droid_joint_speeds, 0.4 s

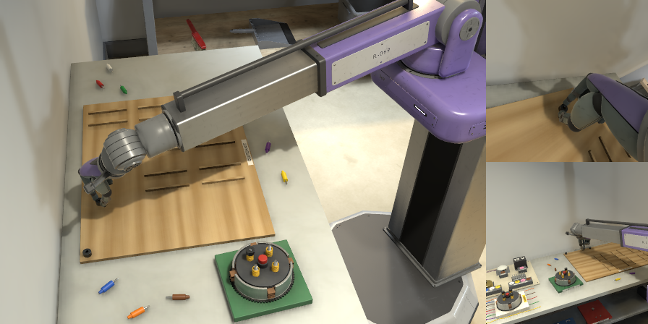R joints -2 82 301 -36 -71 78, 882 -65 898, 0 0 -100, 39 -92 0, 0, tips 14 35 121, 16 62 122, 7 32 73, -8 28 66, -17 31 57. Torso joints 705. Base. Camera 997 916 1847, -32 -67 -67, -90 43 0

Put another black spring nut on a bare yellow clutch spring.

[0.01, 0.22, -0.142, 0.34, 0.38, -1.10, 1.00, 0.000, 0.000, 0.000, 0.000, 0.000, 0.000, 0.000, 0.000, -0.003, 0.000, 0.003, -0.004, 0.000, 0.000, 0.000, 0.000, 0.000, 0.000, 0.000]
